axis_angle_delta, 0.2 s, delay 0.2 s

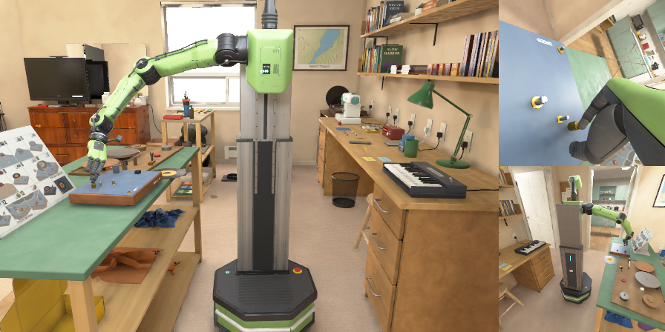R 266 -666 81, 17 -34 -92, 89 45 0, 11, tips 15 28 124, 15 64 125, 7 44 74, -10 40 66. Base. Camera 1516 -134 475, -96 4 -27, 4 100 0

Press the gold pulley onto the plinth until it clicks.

position: -0.2 0.6 -0.9; rotation: 0.09 -0.15 -0.99 5.1; gripper: 1.2; thumb: 0.0 0.0 0.0; index: -0.1 0.3 0.1; middle: 0.0 0.0 0.0; ring: 0.0 0.0 0.0
base: 0.0 0.0 0.0
